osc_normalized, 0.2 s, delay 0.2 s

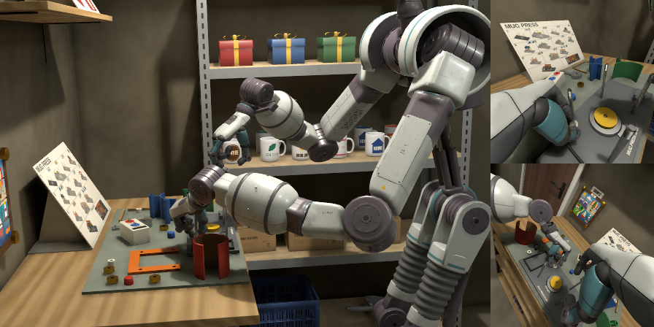R 568 -140 219, 0 0 -100, 90 44 0, 30, tips 24 23 135, 24 93 137, 8 54 93. L 687 -29 45, -21 -38 -90, -87 49 -1, 5, tips 22 -38 154, 24 -73 156, 9 -54 85. Base. Camera 656 1652 623, -7 -97 -22, -100 8 -3

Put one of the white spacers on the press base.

[0.000, 0.000, 0.000, 0.000, 0.000, 0.000, 0.49, 0.000, 0.000, 0.000, 0.000, 0.000, 0.000, 0.000, 0.000, 0.000, 0.002, 0.006, -0.003, 0.012, 0.001, -0.001, 1.00, 0.000, 0.000, 0.000, 0.000, 0.000, 0.000, 0.000, 0.000, 0.000, 0.000, 0.000, 0.000]
